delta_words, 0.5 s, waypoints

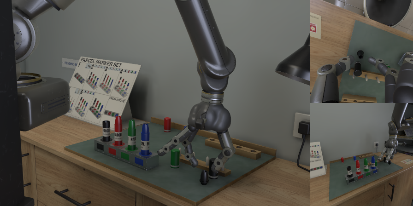R 148 403 995, -5 100 2, -88 -6 46, 39, tips 0 -32 176, 30 123 159, 0 30 178, -30 125 157. Base. Camera 480, 0 23 97, 100 -2 0

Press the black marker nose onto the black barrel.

R left 2 down 34 tipaway 0 close 18t500510500i500502498m500490501r500499501 B500500500
